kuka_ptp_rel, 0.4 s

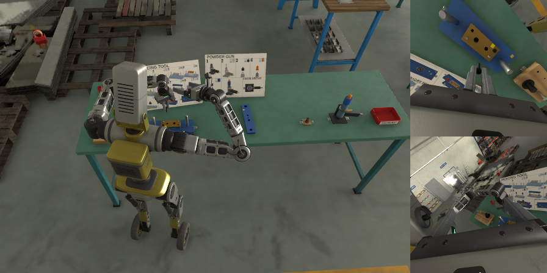R joints 25 79 28 130 -41 59 11, 289 -182 501, 37 91 -20, 83 -42 -36, 110. L joints 89 12 -86 88 90 -94 118, 433 -9 173, -1 0 -100, -66 75 0, 12. Torso joints 470. Base. Camera -762 -533 1518, 60 14 -79, 22 -98 -1

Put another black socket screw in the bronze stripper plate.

L: PTP_REL {A1 -1.91, A2 -9.24, A3 -0.89, A4 -4.16, A5 -2.15, A6 1.27, A7 18.76}
L: GRIP(0.2)
